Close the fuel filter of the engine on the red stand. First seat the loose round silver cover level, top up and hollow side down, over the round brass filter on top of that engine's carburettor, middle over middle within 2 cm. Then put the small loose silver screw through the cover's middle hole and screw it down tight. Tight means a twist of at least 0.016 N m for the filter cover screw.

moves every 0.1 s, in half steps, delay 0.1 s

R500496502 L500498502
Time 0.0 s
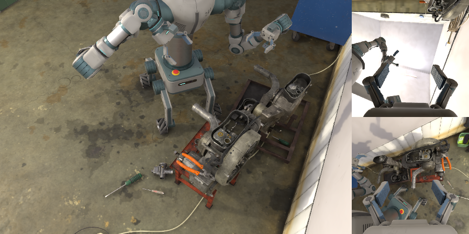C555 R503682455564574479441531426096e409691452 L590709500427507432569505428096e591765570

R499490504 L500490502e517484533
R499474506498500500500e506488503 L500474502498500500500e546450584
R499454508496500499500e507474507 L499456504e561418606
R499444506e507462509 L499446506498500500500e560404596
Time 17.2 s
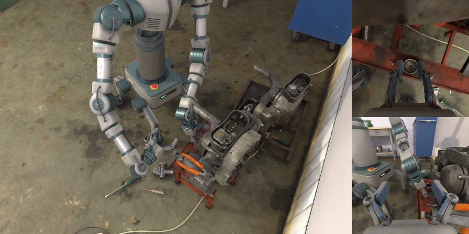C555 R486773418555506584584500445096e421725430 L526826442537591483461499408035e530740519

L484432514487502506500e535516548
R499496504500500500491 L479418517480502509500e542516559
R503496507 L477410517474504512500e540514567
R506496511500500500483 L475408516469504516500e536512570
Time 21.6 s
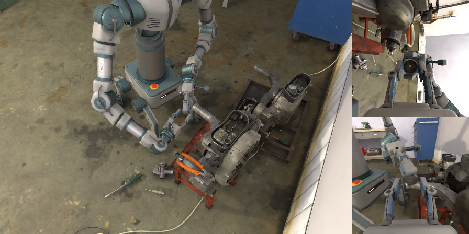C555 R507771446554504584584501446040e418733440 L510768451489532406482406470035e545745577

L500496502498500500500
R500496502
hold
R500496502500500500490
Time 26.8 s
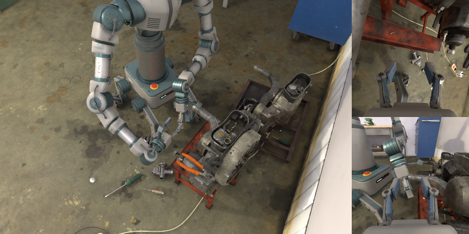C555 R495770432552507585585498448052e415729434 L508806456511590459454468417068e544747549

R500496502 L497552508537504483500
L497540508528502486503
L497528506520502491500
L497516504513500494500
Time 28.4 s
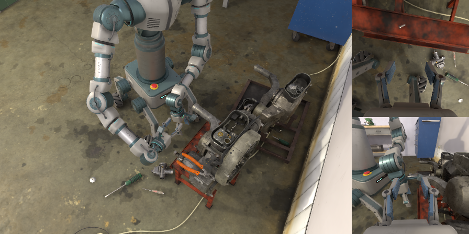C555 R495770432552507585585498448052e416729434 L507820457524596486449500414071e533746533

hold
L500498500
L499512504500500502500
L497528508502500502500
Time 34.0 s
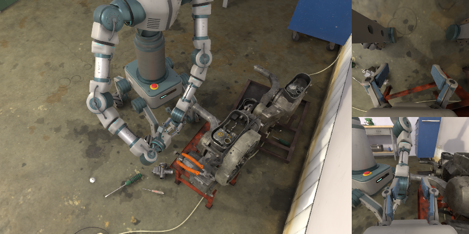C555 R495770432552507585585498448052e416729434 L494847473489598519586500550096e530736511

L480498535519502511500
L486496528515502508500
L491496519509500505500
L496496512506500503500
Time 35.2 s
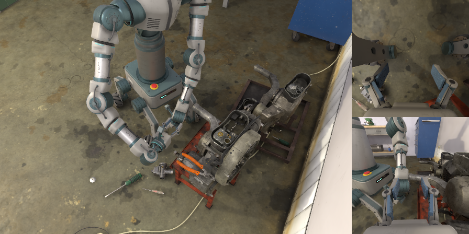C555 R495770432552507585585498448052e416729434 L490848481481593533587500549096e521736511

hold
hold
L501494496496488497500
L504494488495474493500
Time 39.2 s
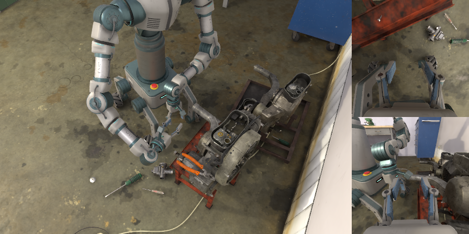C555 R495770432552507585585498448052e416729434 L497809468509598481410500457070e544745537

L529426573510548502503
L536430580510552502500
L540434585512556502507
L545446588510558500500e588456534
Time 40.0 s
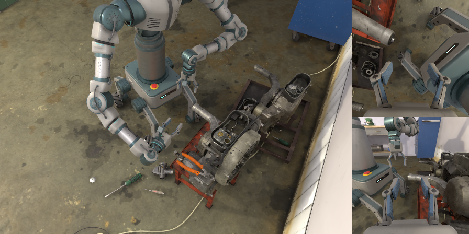C555 R495770432552507585585498448052e416729434 L514785503496599490407500536084e579730555

L566502597500566502505e569412579
L566504597498566502500e558408582
L564504597498566502503
L564504597500566502500
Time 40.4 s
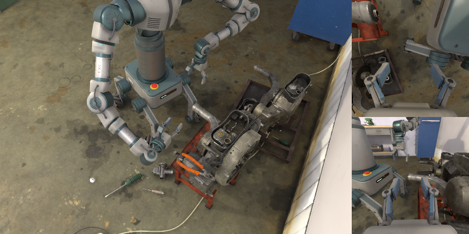C555 R495770432552507585585498448052e416729434 L529786524490599492436500577095e594711572

L564504597500566502500
L564506599499566504500
L560510600501566506500
L555512602503566509500
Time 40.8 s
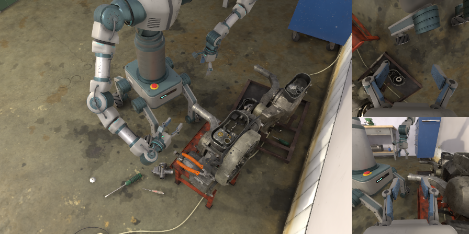C555 R495770432552507585585498448052e416729434 L542788545485599498480499598096e599691590

L553514601502566510500
L551516603504566511500
L549518603504568511500
L549520603506568513500
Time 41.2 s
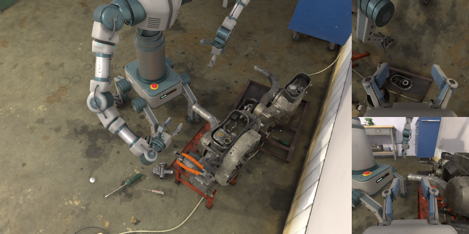C555 R495770432552507585585498448052e416729434 L554792567479597509529498596096e597677601

L547518600506564513500
L541514587504556511500
L532512572505546509500
L523508550503534505500
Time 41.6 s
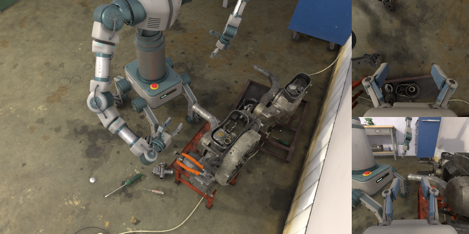C555 R495770432552507585585498448052e416729434 L564797587477595522567500574096e595673605

L515504533502524502500
L505500517502512502500
hold
hold
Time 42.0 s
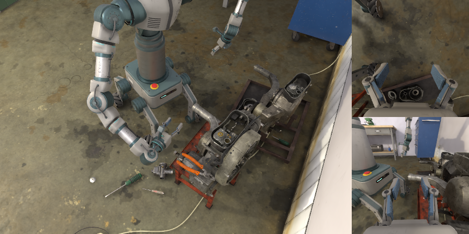C555 R495770432552507585585498448052e416729434 L567798593477594526577501563096e595672605

hold
L500496500
L498502500500496498500
L496514499500490500500
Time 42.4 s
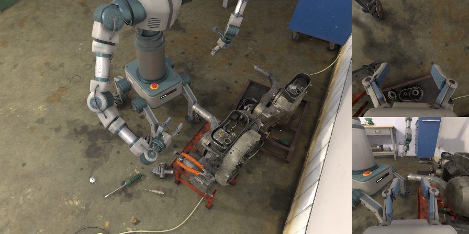C555 R495770432552507585585498448052e416729434 L567798593478594526577501564096e595672605

L494532501500482500500
L490550500500470500500
L486566502500460502500
L484582502500452502500
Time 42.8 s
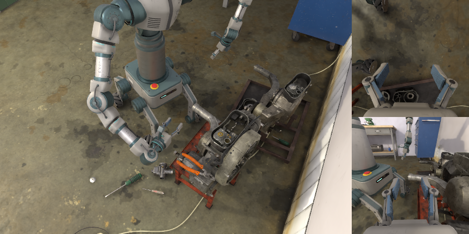C555 R495770432552507585585498448052e416729434 L565807593473594522564501576096e596678602

L482588501502448502500
L484588502502448502500
L488586502500448500500e467582491
L490584502500450500500
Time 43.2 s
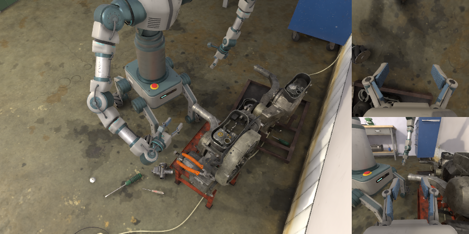C555 R495770432552507585585498448052e416729434 L561827593463592511531501595096e596695593

L487580506502452500500
L488574502500456500500
L490562502500462500500e428566523
L491542503500472500500e443548516
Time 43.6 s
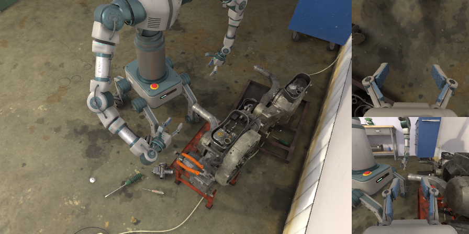C555 R495770432552507585585498448052e416729434 L558845593460592498496501600096e582713597

L493524503500482500500e465530505
L498510500500492498500e484514500
hold
hold
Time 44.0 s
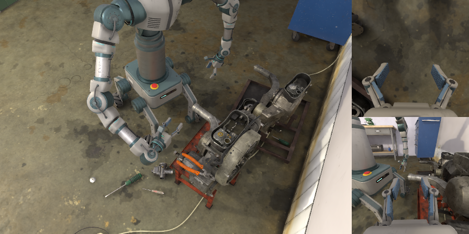C555 R495770432552507585585498448052e416729434 L557850593460591494485500599096e573720600

hold
hold
hold
L500498498
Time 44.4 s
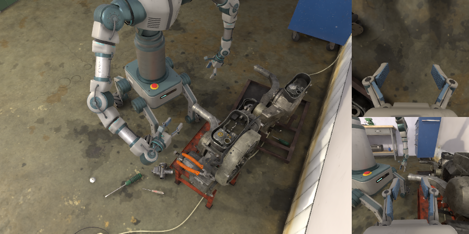C555 R495770432552507585585498448052e416729434 L557850593460592494485500599096e573720600

hold
L498498500
hold
hold
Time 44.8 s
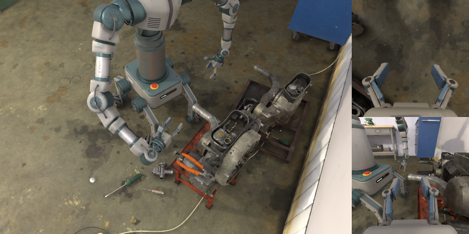C555 R495770432552507585585498448052e416729434 L556850593460592494485500599096e573720600

hold
Le491502507
Le484504514
Le479504517
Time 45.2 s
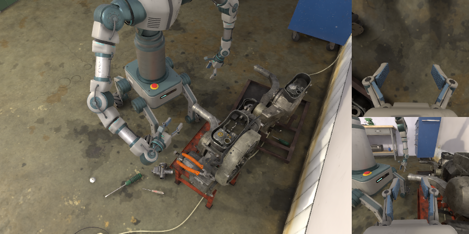C555 R495770432552507585585498448052e416729434 L556850593460591494485500599096e573720600

L498496500e479504517
Le478506515
Le476508514
L500496500500498500500e478506513
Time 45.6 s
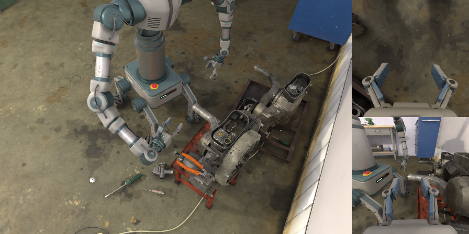C555 R495770432552507585585498448052e416729434 L556850593460592494485500599096e568721604

L499494492500492498500e488500512
L503488482503484496500e500492510
L507480467503474494500
L509474455505464491500
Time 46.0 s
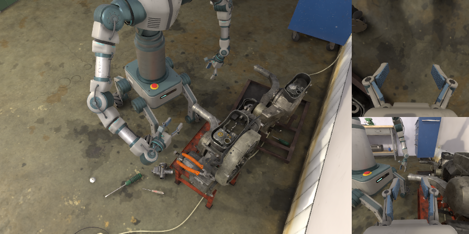C555 R495770432552507585585498448052e416729434 L557849590462592492476499597096e565720607

L510470449505456491500
L510468445506452489500e544468493
L508470447507454491500
L508470449505456493500
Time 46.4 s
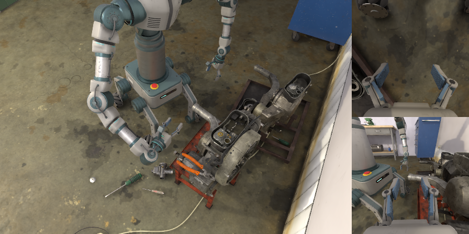C555 R495770432552507585585498448052e416729434 L559843579473595487447497585096e572714608

L504470450505456493500
L505468442507452491500
L508466436508448489500
L508470432506444489500
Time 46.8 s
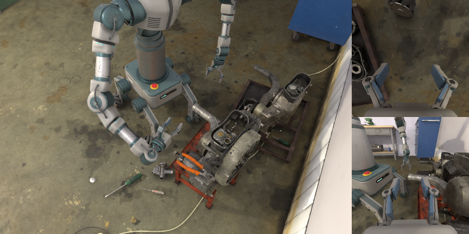C555 R495770432552507585585498448052e416729434 L561837567484598485421496562096e572711610

L503476428503442490500
L494484422499442492500
L486490417495442495500
L479498412490442497500
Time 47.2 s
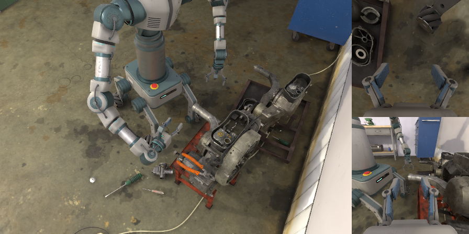C555 R495770432552507585585498448052e416728434 L562832551497599483403501523096e560717614

L474502407488442496500
L472504407488442496500
L472502405488442496500
L474502405488442496500e401558432
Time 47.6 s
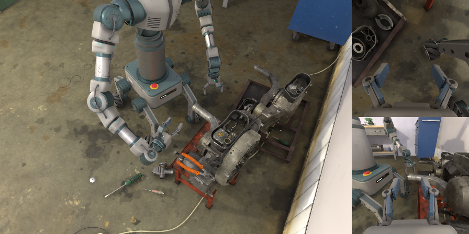C555 R495770432552507585585498448052e416728434 L557833531508597477402503479096e539731608

L474504407488444496500
L476504417490450498500
L479500426490456498500
L484500447492468497500
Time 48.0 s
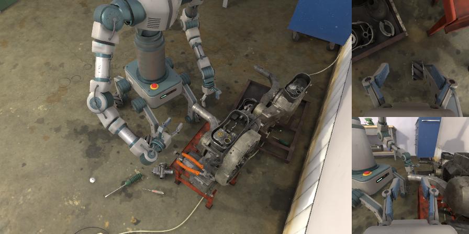C555 R495770432552507585585498448052e416729434 L552834512519595475419501442096e518742593

L489498466494480497500
L494498485498490500500
hold
L500498500
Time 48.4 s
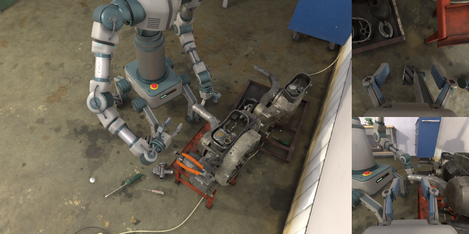C555 R495770432552507585585498448052e416729434 L550834506523594476427500431096e509744584

hold
hold
hold
hold
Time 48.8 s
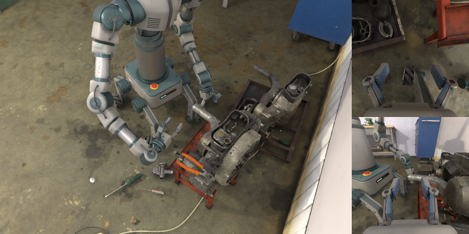C555 R495770432552507585585498448052e416729434 L550834506523594476427500431096e509744583

L502500502
hold
hold
hold
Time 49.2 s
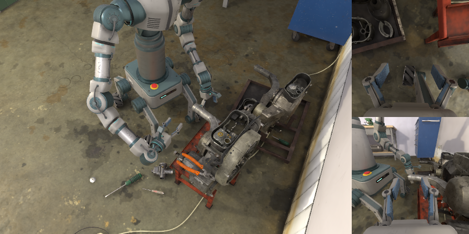C555 R495770432552507585585498448052e416729434 L550834506523594475427500431096e509744584

R492498501493502505507
R482498499486502512513
R464500497477504521500
R450500494467506527519
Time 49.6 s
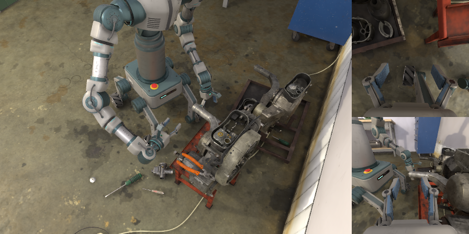C555 R493770432552516584585499447052e412727434 L550834506523594475427500431096e509744584

R439502491458508534500
R431502489451510541515
R427502489449510543500
R425500488451508543506
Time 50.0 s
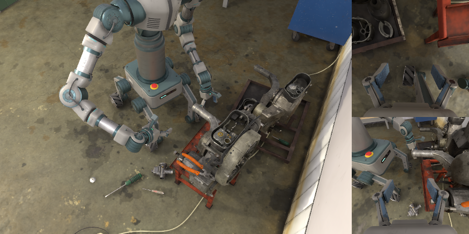C555 R479772430547556568581504441078e392715431 L550834506523594475427500431096e509744584

R427500489451508543500
R427500489449510543506
R425498490451510543500
R425498488451508543506
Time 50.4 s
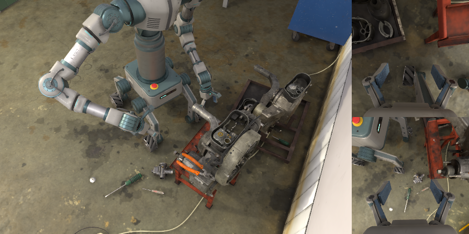C555 R463773428527588538574506433090e378698430 L550834506523594475427500431096e509744584

R425498487449508543500
R427498489451510543500
R435498490455510540500
R445498492462508535500
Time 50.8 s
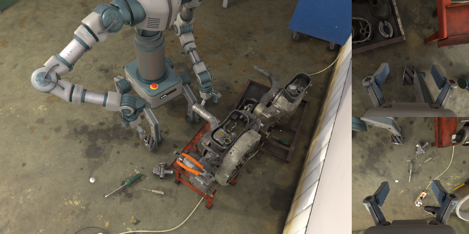C555 R447773425499600502568503427096e373691430 L550834506523594475427500431096e509744584

R458498494472506526500
R472496496481504517500
R486498500
R496498501497500504500
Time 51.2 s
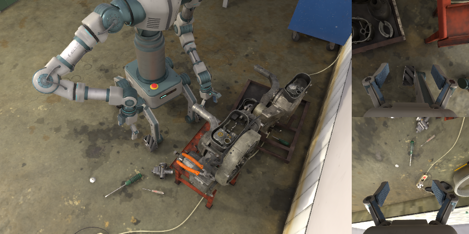C555 R439773424483597484565499424096e373693431 L550834506523594475427500431096e509744584

R500498502
hold
hold
Le532500513
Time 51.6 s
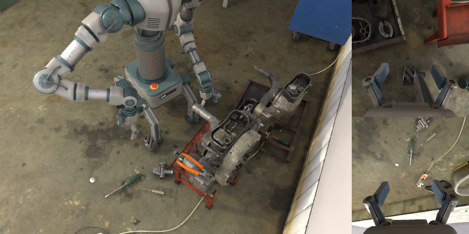C555 R439773424482597484565500424096e374694431 L550834506523594475427500431096e509744584

L500496500e569500525
L502498500e587498525
Le592496518
L502498502e593494512
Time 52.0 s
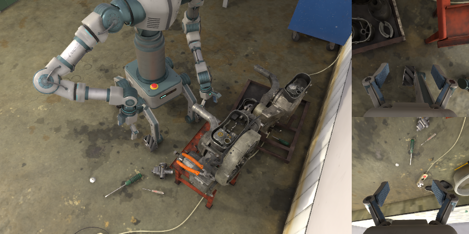C555 R439773424482597484565500424096e374694431 L550834506524594475427500431096e521744587

Le592490504
Le590488496
L502498500e587486487
L502498502500500500500e584486480
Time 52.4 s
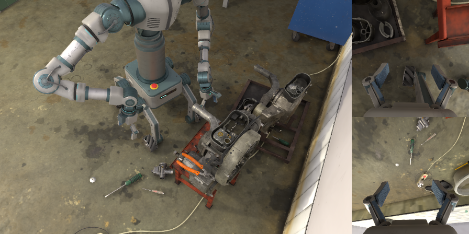C555 R439773424482597484565500424096e374694431 L550834506524594475427500431096e540742589

Le581484476
L502498500e576484469
Le563484469
L502498500
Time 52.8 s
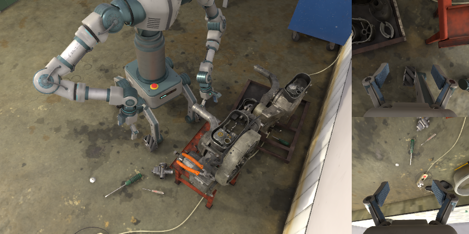C555 R439773424482597484565500424096e374694431 L550834506524594475427501431096e557739584

L500498500500500502500
hold
hold
R493504503500502500494 L500484502500498500489
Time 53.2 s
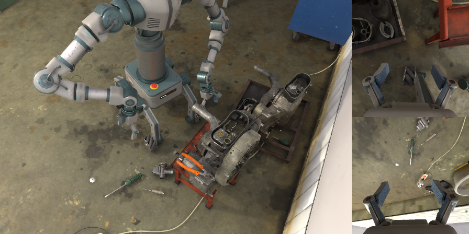C555 R439773424482597484565500424096e374694431 L550834506524594475427500431096e561738582

R485512506500506500488 L498468502498498502479
R474522508500510500500 L494450499496496501500e518484515
R464534509500514500493 L494432499495496503479
R452546511500518500500 L492410501495494503500
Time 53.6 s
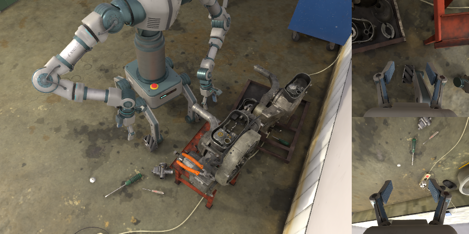C555 R435777425481597485561500421082e372693432 L550826506523594474429498430073e563736584

R443552516500522500495 L490396500493492503487
R439556517500522500500 L488390496493490505500
R439558515500524498495 L483394491493490505489e520480515
R439558515500524498500 L475402478491488507500e508494499
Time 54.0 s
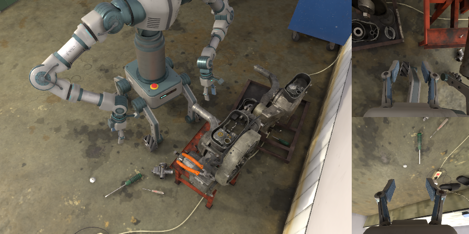C555 R423789428479597489547500412071e369691435 L547804506521593471433492426052e567730591

R439558517500524500494 L467410463489486506490e492512487
R441558517500522500500 L456422447487484508500e472532469
R441556515500522498500 L447432433484482510493e458546455
R443552514500522500500 L443438424484482510500e448554441
